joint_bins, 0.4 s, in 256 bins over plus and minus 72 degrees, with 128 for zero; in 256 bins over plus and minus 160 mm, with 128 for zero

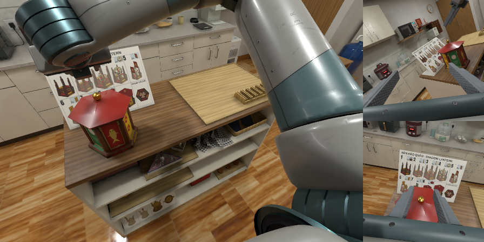R joints 118 17 -97 120 -121 89 103, 637 6 357, 82 3 -57, 3 -100 0, 50. L joints -3 40 54 119 -69 78 -52, 464 475 292, 75 -66 -7, -64 -70 -31, 128. Torso joints 722. Base. Head -28 45. Camera 127 -35 581, 63 -33 -70, -46 -89 0

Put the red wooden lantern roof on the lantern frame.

done
